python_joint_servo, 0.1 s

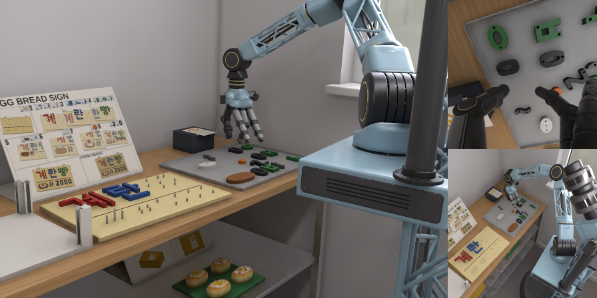R joints 59 56 50 89 -48 59 -153, 718 -349 81, 0 1 -100, -92 39 1, 51, tips 0 -38 176, 30 122 159, 0 36 178, -30 125 157. Torso joints 530. Camera -266 1140 490, 55 -80 -25, -82 -58 3
arm.servo_j([1.031, 0.985, 0.873, 1.545, -0.836, 1.027, -2.665])
arm.gripper.move(0.051)
arm.move_thumb(0.000, -0.038, 0.176)
arm.move_index(0.030, 0.122, 0.159)
arm.move_middle(0.000, 0.036, 0.178)
arm.move_ring(-0.030, 0.125, 0.157)
torso.move(0.530)

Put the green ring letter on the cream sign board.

arm.servo_j([1.049, 1.033, 0.858, 1.426, -0.839, 1.068, -2.749])
arm.move_thumb(0.000, -0.038, 0.175)
arm.move_index(0.030, 0.125, 0.156)
